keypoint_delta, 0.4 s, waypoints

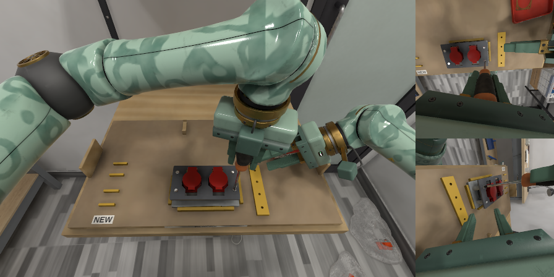R 144 380 250, -82 57 -1, -57 -82 -2, 42. L 65 297 198, -2 100 1, 96 2 -29, 30. Base. Head 0 50. Camera 499, 0 77 64, 100 0 0

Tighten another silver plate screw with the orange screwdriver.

R500500500 L499504500460499495543501504 B500499500
